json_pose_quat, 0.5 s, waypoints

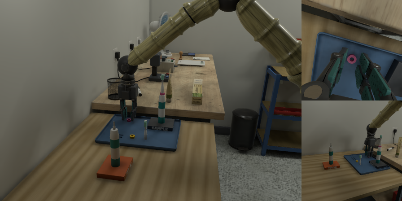R 806 -471 35, -1 0 -100, -96 27 1, 29. Camera 793 611 514, -7 -93 -35, -100 8 1
{"arm": {"position": [0.806, -0.471, 0.035], "rotation": [0.003, 0.605, -0.796, -0.002], "gripper": 0.029}}

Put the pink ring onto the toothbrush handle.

{"arm": {"position": [0.806, -0.471, 0.025], "rotation": [0.003, 0.605, -0.796, -0.003], "gripper": 0.013}}
